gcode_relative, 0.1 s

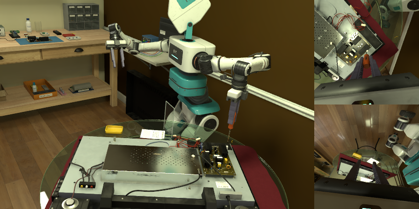R 480 -132 308, 0 57 -82, -100 -1 0, 46. L 121 647 262, 0 -1 -100, -83 -56 1, 23. Base. Camera 923 1664 888, -34 -84 -42, -94 35 6

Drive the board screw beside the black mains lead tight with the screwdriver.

T2 G91 G1 X3.3 Y9.2 Z0.8 A0.1 B0.1 C11.0 S0.3
